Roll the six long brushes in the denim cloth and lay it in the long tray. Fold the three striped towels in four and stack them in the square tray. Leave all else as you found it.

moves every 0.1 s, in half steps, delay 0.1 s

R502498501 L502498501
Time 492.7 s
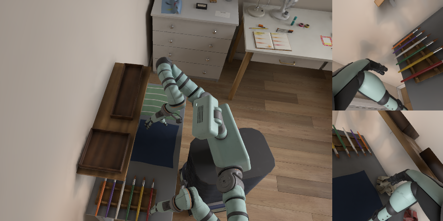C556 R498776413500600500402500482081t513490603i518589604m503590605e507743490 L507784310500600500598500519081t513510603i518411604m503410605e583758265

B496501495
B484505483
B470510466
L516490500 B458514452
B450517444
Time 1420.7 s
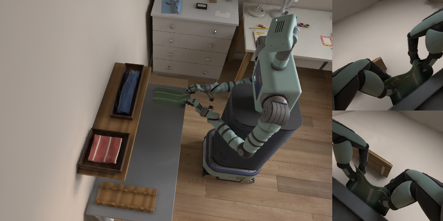C556 R547816501411538476461408499001t513529605i518543605m503542606e666809524 L544816482421538548537592488001t513470605i518457606m503456606e623808395

Rt500506500i500495499 Li500503499m501504499
Rt500504499i499498499 Lt501489497i499506498m501504498
Rt501511497i499493498m501495498 Lt501483494i498510496m501506497
Rt501517494i498489496m501493497 Lt502479492i498514494m501507496
Rt502521492i498487494m501492496
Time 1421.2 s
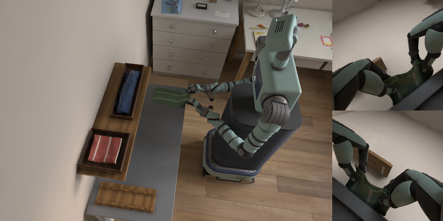C556 R547816501411538476461408499000t513530605i518542606m503540606e666809524 L544816482421538548537592488000t513470606i518458606m503457606e623808395

Lt502479492
R503498499 L503498499
R503500499i498489495 L503500499
R503502499 L504502500
hold
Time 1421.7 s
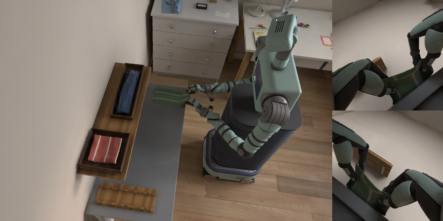C556 R547817501411538476461408499000t512529605i517540605m502539606e666809524 L544817482421538548537592488000t512469605i514458605m504458606e623808395

R504500500 L503500499
R504500500 L503500499
R504500500 L504500500
R503500499 L504500500
R503500499 L503500499
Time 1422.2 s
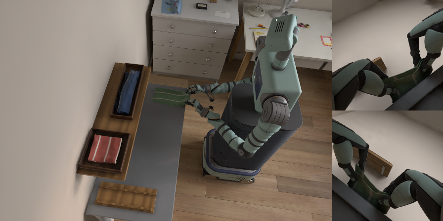C556 R548818501411538476461408499000t511529605i516540605m502539606e666809523 L545817482421538548537592488000t512469605i514458605m504458606e623808395

R503500499 L503500499
R504500500 L504500497
R504500500 L505500498
R504500500 L504500500
R503500499 L503500499
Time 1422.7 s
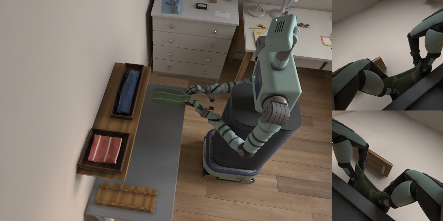C556 R548818501411538476461408498000t511529605i516540605m502539606e666809523 L546818482421538548537592488000t512469605i514458605m504458606e624808395

R503502499 L503500499
L503502499
R504500500 L504502500
R505500498
L504500500
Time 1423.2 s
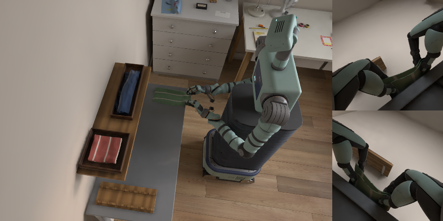C556 R549819501411538476461408499000t511530605i516540605m502539606e667809523 L546819482420538548537592488000t512469605i514458605m504458606e624808395

R503500499
hold
hold
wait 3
R502486501499500493500 L501488498498498492500
R503476502500500484500 L503478499495498484500
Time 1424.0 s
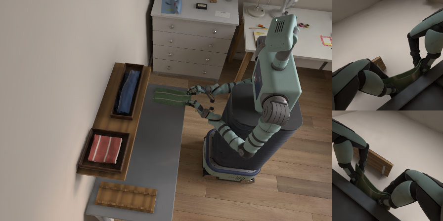C556 R549820501411538476461408499000t511530605i516540605m502539606e667809523 L546820482421538548537592488000t512469605i514458605m504458606e624808395

R506468501500500479500 L505468498493500480500
R506464501501500478500 L506464497492500477500
R506464501502500476500 L506462497492500477500e533504514
R506466501501500473500 L505464498494500478500e505500503
R504470500501500473500 L505470498492500477500e483498493
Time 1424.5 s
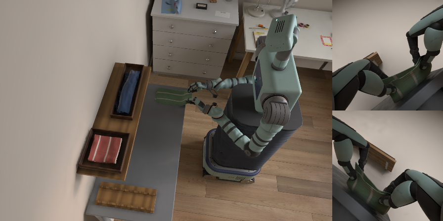C556 R550813501420555477444417498000t512530605i516540605m502539606e669808530 L548813481429555544554583483000t512469605i514458605m504458606e633809397

R505472498502500476500 L505474498490500476500
R505474498502500476500 L504474500491500475500
R507474499500500475500 L507474499493500476500
R507474499501500473500e469502519 L507472499493500476500
R505474498503500474500e463502514 L507472499491500475500
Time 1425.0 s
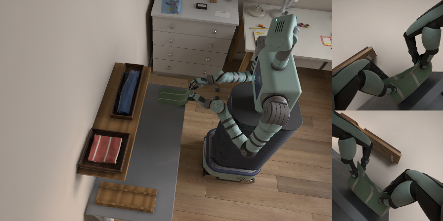C556 R552806501435573477426433498000t512530605i516540605m502539606e664808537 L549806481444572540571567478000t512469605i514457605m504458606e627808396

R504474500503500474500e456502514 L506474501491500475500e463494514
R504476500500500475500e450502516 L506476501493500476500e455492512
R504476500500500475500e450502504 L505476498493500476500e456492514
R505476498503500474500e447500500 L505476498493500476500e457490520
R505476498503500474500e441496504 L505476498493500476500e458488522
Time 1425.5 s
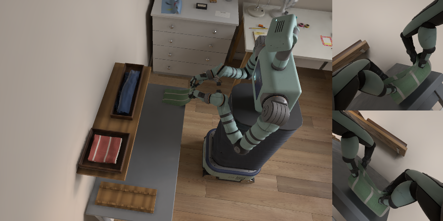C556 R554800501457587477411455497000t512530605i516540605m502539606e649809540 L551800481464587533585545473000t512469605i514457605m504458606e615806401

R505478498501500473500e437494506 L504478500491500475500e459488528
R505478498501500473500e436492504 L504478500490500476500e460486531
R504478500502500476500e438490500 L505476498492500477500e465486531
R504480500501500478500e446490495 L505478498494500478500e471488532
R504484500502500480500e455490491 L504484500494500483500e479490530
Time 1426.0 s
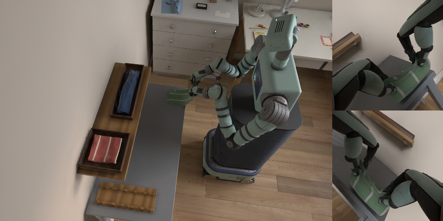C556 R555795500476595478403475497000t512530605i516540605m502539606e636807541 L552795481483595527592525471000t512469605i514457605m504457606e606804407

R504488500e473494494 L503490499496500491500e489494519
R503494499502500497500 Le496498507
hold
hold
R506490501499500497500e494496506 L505490498499500497500e495496502
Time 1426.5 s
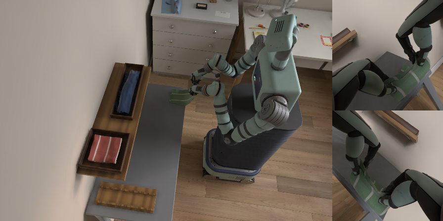C556 R556793500485597479401484497000t512530605i516541605m502539606e630806540 L553793481491597524594516470000t512469605i514457605m504457606e604802411

R508484502e487494511 L507484499500500496500e489494503
R503488502497500496500e483492514 L504488500500500496500e484492500
R496494503498500495500e483492514 L497494501500500496500e481492497
R488500505498500495500e483492511 L487500502500500496500e477488492
R481508505498500495500 L480508503499500493500e474486485
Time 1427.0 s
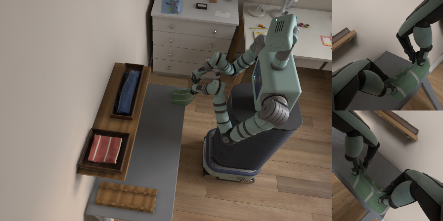C556 R556792501488597477401487497000t512530605i516541605m502539606e627804542 L553791481495597525594513470000t512469605i514457605m504457606e601801412

R477514505499500493500 L477512504499500493500e466482479
R474514506499500493500 L475514504499500493500e460476473
R472514505499500493500 L470516504499500493500e461474476
R472514505499500493500 L469514503499500493500e468478487
R472514505499500493500 L471514502499500490500
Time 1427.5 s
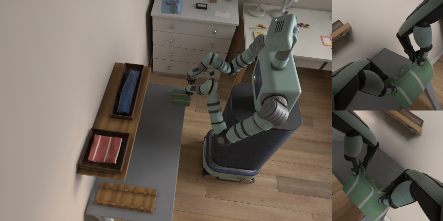C556 R549796502495597476400494497000t512530605i516541605m502539606e623802544 L547796482501597524595506470000t512469605i514457605m504457606e592795407

R472514505498500492500 L471514502499500490500
R472514505499500490500 L470514504500500491500
R473516503500500491500 L471516502500500491500
R473518503500500491500 L474518502498500492500
R476522503499500490500 L474522502498500492500
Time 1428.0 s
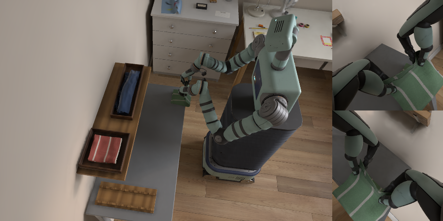C556 R541801503504597475400503497000t512530605i516541605m502539606e617800543 L539801484510597523595497470000t512469605i514457605m504457606e587792408

R477522504499500490500 L476522503499500490500
R479524504500500491500 L478522502499500490500
R482522504499500493500 L481522501498500492500
R486516501501500494500 L484518500498500495500
R493508501 L491508500499500497500
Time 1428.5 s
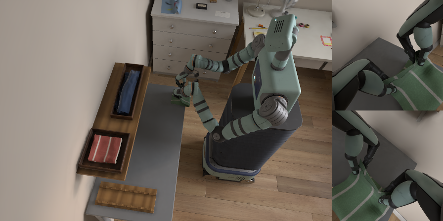C556 R535808504513596474401513497000t512530605i516541605m502539606e612797543 L532808484520596521595487470000t512469605i514457605m504457606e584789410

hold
R503498499500500500500 L504498497
hold
R502496501
L500498500
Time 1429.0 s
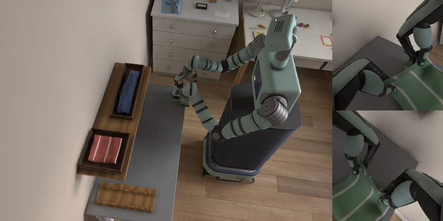C556 R534809504514596475401514497000t512530605i516541605m502539606e612797543 L531809484520596520594486470000t512469605i514457605m504457606e584789410

R497504501501500498500 L496504500499500497500
R492510502 L491510500
R487514502499500497500 L488514500499500497500e489488499
R487516502500500496500 L488514500497500496500e484484496
R488516500500500496500 L487516499497500496500e484484496
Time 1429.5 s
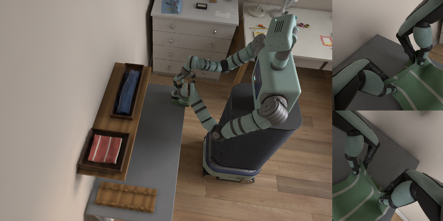C556 R532811505516595475401516497000t512530605i516541605m502539606e611797543 L529811485522595520594484470000t512469605i514457605m504457606e583788411

R490516501 L488518500499500497500e488488498
R492516502501500498500 L491514500501500498500e491492500
R493514501501500498500 L494512499499500497500
R497506501 L497508498
hold
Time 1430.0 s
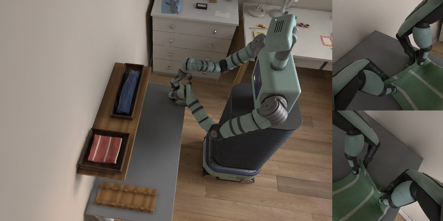C556 R529817505519595475402519497000t512530605i516541605m502539606e609796542 L526816485525595519594481470000t512469605i514457605m504457606e580785410

R503498499500500500500
hold
L501496498
R502496501
hold
Rt502513495i501494498m501499498 Lt502487495i503507497m499502498
Rt501501498i502509501m501510499 Lt501500498i503496500m499492499
Rt500492500i501515501m501516500 Lt500509499i503486500m499487499
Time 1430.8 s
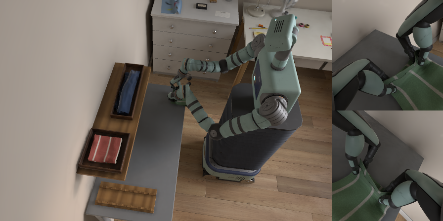C556 R529817505519595475402519497000t513530605i517541605m502540606e609796542 L526817485525595519594481470000t513469605i516457606m504456606e580785411

Rt500490500i501518501m501515500 Lt500511499i501483500m500486499
Rt500490500i500516499m501512500 Lt500511500i501487499
Rt500495500i500506499m501506500 Lt500505500i500495500m500496500
hold
hold
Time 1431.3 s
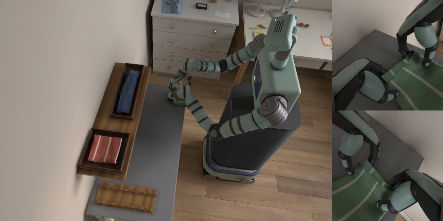C556 R529817505519595475402519497025t513521604i518559606m504558605e609796542 L526817485525595518594481470025t513479604i518441605m503442605e580785410

Li500501500
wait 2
R500496500 L500496500
R496496500 L497496501
R493498501 L493498501
R490498501 L490498501
R487496502 L487496502
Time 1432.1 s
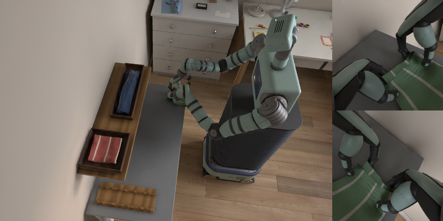C556 R528817505519595475402519497025t513520605i517558606m504558605e608795542 L525817485525595518594481470025t513479604i518442605m503442605e579785411

R486496501 L486496501502500501500
R483496502 L483496502
R481496501 L481496501
R478496502 L480496503
R480496503 L480496503
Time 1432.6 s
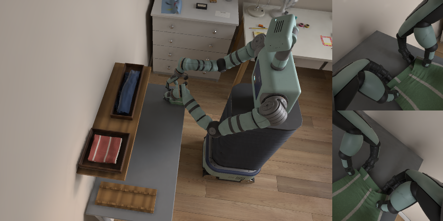C556 R523817506519595475402519497025t513520605i517558606m504558605e604793542 L520817486525595519594481470025t513479604i518442605m503442605e577782413

R480494503 L478494502e482476508
R480490503 L481492501
R483488502 L484486500
R488482500 L488480500
R493474501 L490472501
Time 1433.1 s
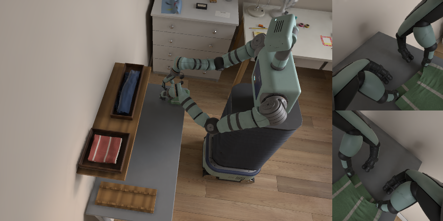C556 R517816507519595475402519497025t513520605i517558606m504558605e600789541 L514816487525595519594481470025t513479604i518442605m503442605e574777415

R495464502 L496466500
R498458499 L500460500
R505456498 L504456500
R507458499 L508458498
R505472498 L505472498
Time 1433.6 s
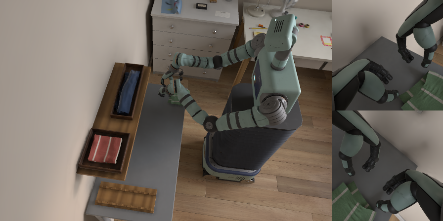C556 R515807507519595475402519497025t513520605i517558606m504558605e596786541 L512807487525595519594481470025t513479604i518442605m503442605e571774416

hold
hold
hold
R512496500501500507500t500496500i500505500m500505500 L513496498501500507500t500506500i500494500m500494500
R523492499501500514500t500490500i500510500m500510500 L523492496503500515500t500511500i500488500m500488500
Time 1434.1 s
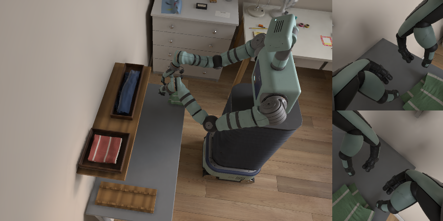C556 R516804507519595475402519497025t513520605i517558606m504558605e596785541 L513804487525595519594481470025t513479604i518442605m503442605e571773415

R536490497501500523500t500485500i500515500m500515500 L535490494506500522500t500515500i500485500m500485500
R544488495500500530500 L544488495509500530500
R547488494499500534500 L549488495509500533500
R549488495501500535500 L550490493509500533500
R549492495501500535500 L548492492508500534500
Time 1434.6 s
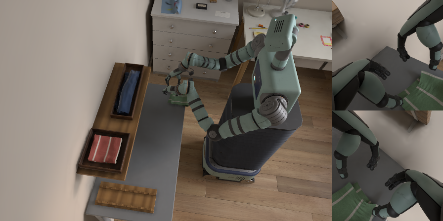C556 R524802506496597475400495497054t513506605i518573606m504573605e609795545 L521802486503597525595505470054t513494604i518427605m503427605e578783406

R549494495499498534500 L547494494508500534500
R547500494499500534500 L549498495509500533500
R547504494501500535500 L547504494509500533500
R547508494500500537500 L545510493509500533500e546528466
R545512493498500536500 L545512493509500533500
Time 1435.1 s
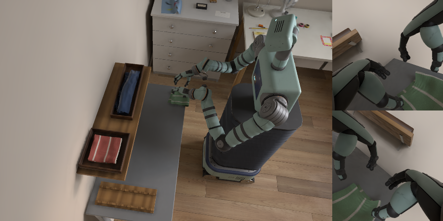C556 R536801505465590476407463497056t513505605i518573606m504574605e631804548 L533801485472590533588537472056t513495604i518427605m503427605e591794397

R545514493499500534500 L545514493508500534500
R545514493499502534500 L544514495508498534500
R542516494498502536500 L542514494510498535500
R541518493500500537500 L541518493510500535500e554518482
R535524494501500535500 L536524493510500535500e550516484
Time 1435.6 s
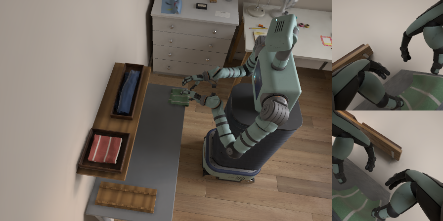C556 R547805504437574476425434498056t513505605i518573606m504574605e656807546 L544805483445574540572566477056t513495604i518427605m503427605e606801390

R531532494498500536500 L531530494511498534500e547514494
R526538494498500536500 L524536497511500534500
R522540494499500534500 L522540498508500534500
R515542494500498530500 L516544500507500529500
R511542497499498522500 L511540501506500522500
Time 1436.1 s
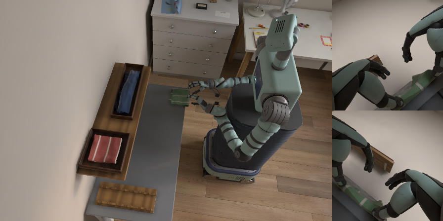C556 R554814502416549477450413498056t513505605i518573606m504574605e674807526 L551814482425549545548587485056t513495604i518427605m503427605e618805389

R503534499498500512500 L503532502505502512500
R497524501 L497524501
L498512499
R502500501
hold
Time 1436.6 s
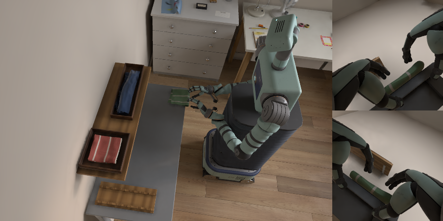C556 R555822502411540476459409499056t513505605i518573606m504574605e672807519 L552822483421540547538591487056t513495604i518427605m503427605e618805391

hold
R493496501e491504511 L493496501
R484496500e482506515 L483496502
R479496500e480506512 L478496502
R478496502e479506509 L479494500
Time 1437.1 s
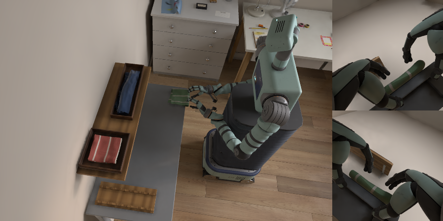C556 R553822502411540476459409499056t513505605i518573606m504574605e670808521 L550822483421540547539591487056t513495604i518427605m503427605e616805392

R480494503 L481492501
R482492504 L482492504
R483490502 L483492502
R486488501 L486488501
R493482501 L493482501
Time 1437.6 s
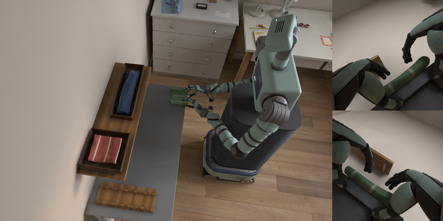C556 R547821503411540476459409498056t513505605i518573606m504574605e665809523 L544821483421540547539591487056t513495604i518427605m503427605e613805393

R499476502 L500476500
R502474501 L500474500
R500474500 L500474500
R496478500 L496478500
R493482501 L493482501
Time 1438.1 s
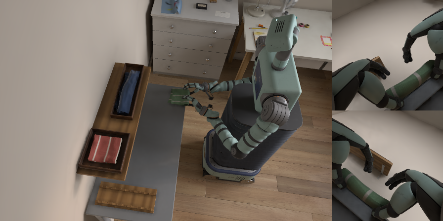C556 R546816503412540476459409499056t513505605i518573606m504574605e665809524 L543815483421540547539591487057t513496604i518427605m503427605e612804392

R495486502 L495486502t499497501
R497494501t499505500
L500498500
Rt498508500
Rt498509500
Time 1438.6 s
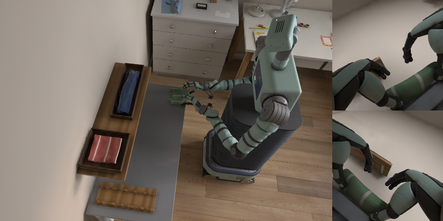C556 R545814503412540476459409499061t514500604i518573606m504574605e664809525 L542813484421540547539591487056t512495605i518427605m503427605e611804392

Rt498507501i500499500m500497500 Lt500500499i500502500m500503500
Rt499508501i500497500m500495500 Lt500498499i500505500m500505500
hold
Rt499506500i500497500m500495500 Lt500495500i500505500m500505500
Ri500496500m500495500 Lt500495500i500505500m500505500
Rm500495500 Lt500495500i500505500m500505500
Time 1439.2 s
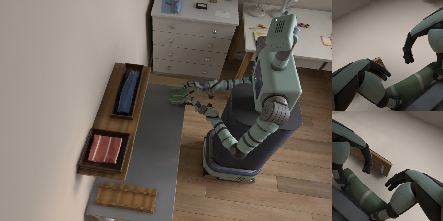C556 R545814503412541476459409499056t514501604i517570606m504568605e664809525 L542813484421540547539591487047t513492604i518432605m503432605e611804392

Rt499507500i500496500m500495500 Lt500495500i500505500m500505500
Ri500495500m500495500 Lt500496500i500505500m500505500
Ri500495500m500495500 Lt500496500i500505500m500505500
Ri500494500m500495500 Lt500496500i500505500m500505500
Rt499508501i500494500m500495500 Lt500496500i500505500m500505500
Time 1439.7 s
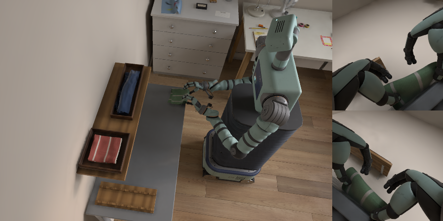C556 R545814503412541476459409499049t514501604i517564606m504560605e664809525 L542813484421540547539591487033t513486604i518440605m503440605e611804392

Ri500494500m500495500 Lt500496500i500506500m500505500
Ri500493500m500495500 Lt500496500i500506500m500505500
Rt499502500i500493500m500494500 Lt500496500i500506500m500505500
Rt499501500i500493500m500494500 Lt500496500i500506500m500505500
Ri500493500m500494500 Lt500495500i500506500m500505500
